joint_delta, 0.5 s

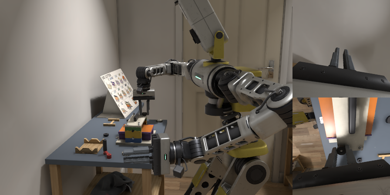R joints 70 81 -71 133 -93 92 -32, 308 -301 113, 0 0 -100, 99 -11 0, 25. L joints 54 96 -97 131 -58 -54 43, 429 369 169, 100 0 0, 0 0 100, 13. Torso joints 378. Base. Camera 457 1155 511, -11 -97 -21, -99 11 -2

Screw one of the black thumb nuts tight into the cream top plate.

R499499501501498495510525 L500500500501500500499500 B500500500
